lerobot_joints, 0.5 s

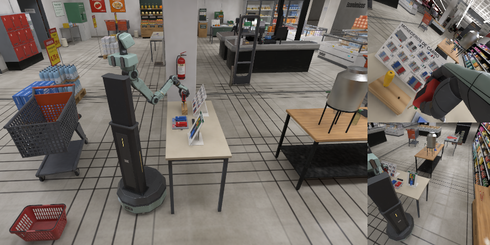R joints 20 29 93 -23 -92 33, 668 -282 1119, 0 0 -100, 50 -87 0, 36, tips 20 27 149, 31 81 150, 8 83 150, -14 52 67. Torso joints 823. Base. Camera -1429 -1126 2133, 79 32 -52, 37 -93 0
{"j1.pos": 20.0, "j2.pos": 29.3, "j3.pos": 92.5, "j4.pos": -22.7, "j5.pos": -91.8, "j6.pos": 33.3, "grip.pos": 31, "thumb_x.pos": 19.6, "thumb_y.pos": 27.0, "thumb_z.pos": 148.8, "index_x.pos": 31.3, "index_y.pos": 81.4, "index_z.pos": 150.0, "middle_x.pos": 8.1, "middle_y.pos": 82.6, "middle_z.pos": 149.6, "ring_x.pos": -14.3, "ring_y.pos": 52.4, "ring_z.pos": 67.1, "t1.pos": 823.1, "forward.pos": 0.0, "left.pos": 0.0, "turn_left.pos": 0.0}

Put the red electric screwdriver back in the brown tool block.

{"j1.pos": 15.5, "j2.pos": 37.9, "j3.pos": 76.9, "j4.pos": -30.1, "j5.pos": -91.5, "j6.pos": 48.9, "grip.pos": 18, "thumb_x.pos": 22.1, "thumb_y.pos": 58.1, "thumb_z.pos": 139.8, "index_x.pos": 29.1, "index_y.pos": 65.7, "index_z.pos": 145.5, "middle_x.pos": 7.1, "middle_y.pos": 67.9, "middle_z.pos": 143.7, "ring_x.pos": -14.2, "ring_y.pos": 52.3, "ring_z.pos": 67.1, "t1.pos": 823.2, "forward.pos": 0.1, "left.pos": 0.0, "turn_left.pos": 0.0}
